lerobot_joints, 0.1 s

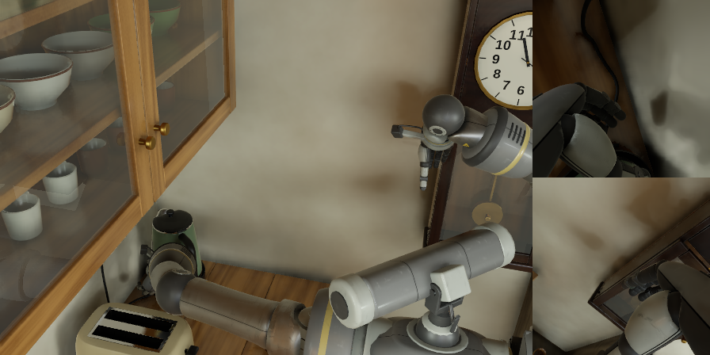R joints 141 11 -67 89 -86 113 -100, 429 53 588, 0 0 -100, 100 0 0, 81, tips 13 -10 103, 18 89 104, 3 90 105, -11 90 102, -24 88 86. L joints 84 80 -101 62 58 -44 -153, 501 778 102, 72 60 -34, 55 -19 81, 56, tips 12 -5 105, 18 -74 106, 3 -74 105, -11 -74 103, -23 -75 91. Torso joints 255. Camera -676 90 1177, 84 23 -49, 27 -96 1
{"right_j1.pos": 140.5, "right_j2.pos": 10.9, "right_j3.pos": -67.2, "right_j4.pos": 89.1, "right_j5.pos": -86.2, "right_j6.pos": 113.5, "right_j7.pos": -100.4, "right_grip.pos": 100, "right_thumb_x.pos": 12.5, "right_thumb_y.pos": -10.3, "right_thumb_z.pos": 103.3, "right_index_x.pos": 17.8, "right_index_y.pos": 89.0, "right_index_z.pos": 104.3, "right_middle_x.pos": 3.3, "right_middle_y.pos": 89.6, "right_middle_z.pos": 105.3, "right_ring_x.pos": -10.6, "right_ring_y.pos": 89.9, "right_ring_z.pos": 102.2, "right_little_x.pos": -23.7, "right_little_y.pos": 87.8, "right_little_z.pos": 85.8, "left_j1.pos": 83.6, "left_j2.pos": 80.2, "left_j3.pos": -101.5, "left_j4.pos": 61.9, "left_j5.pos": 57.9, "left_j6.pos": -43.7, "left_j7.pos": -152.8, "left_grip.pos": 70, "left_thumb_x.pos": 12.3, "left_thumb_y.pos": -5.4, "left_thumb_z.pos": 104.6, "left_index_x.pos": 17.7, "left_index_y.pos": -73.9, "left_index_z.pos": 105.5, "left_middle_x.pos": 3.1, "left_middle_y.pos": -74.2, "left_middle_z.pos": 105.4, "left_ring_x.pos": -10.8, "left_ring_y.pos": -74.5, "left_ring_z.pos": 102.5, "left_little_x.pos": -23.3, "left_little_y.pos": -75.4, "left_little_z.pos": 91.0, "t1.pos": 254.7}

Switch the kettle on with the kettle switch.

{"right_j1.pos": 140.5, "right_j2.pos": 10.9, "right_j3.pos": -67.2, "right_j4.pos": 89.1, "right_j5.pos": -86.2, "right_j6.pos": 113.5, "right_j7.pos": -100.4, "right_grip.pos": 100, "right_thumb_x.pos": 12.5, "right_thumb_y.pos": -10.3, "right_thumb_z.pos": 103.3, "right_index_x.pos": 17.8, "right_index_y.pos": 89.0, "right_index_z.pos": 104.3, "right_middle_x.pos": 3.3, "right_middle_y.pos": 89.6, "right_middle_z.pos": 105.3, "right_ring_x.pos": -10.6, "right_ring_y.pos": 89.9, "right_ring_z.pos": 102.2, "right_little_x.pos": -23.7, "right_little_y.pos": 87.8, "right_little_z.pos": 85.8, "left_j1.pos": 85.9, "left_j2.pos": 89.8, "left_j3.pos": -99.3, "left_j4.pos": 75.8, "left_j5.pos": 53.3, "left_j6.pos": -49.2, "left_j7.pos": -150.6, "left_grip.pos": 94, "left_thumb_x.pos": 12.3, "left_thumb_y.pos": 5.6, "left_thumb_z.pos": 104.6, "left_index_x.pos": 17.7, "left_index_y.pos": -83.9, "left_index_z.pos": 105.5, "left_middle_x.pos": 3.0, "left_middle_y.pos": -85.2, "left_middle_z.pos": 105.4, "left_ring_x.pos": -10.8, "left_ring_y.pos": -85.4, "left_ring_z.pos": 102.5, "left_little_x.pos": -23.3, "left_little_y.pos": -82.6, "left_little_z.pos": 88.5, "t1.pos": 254.8}
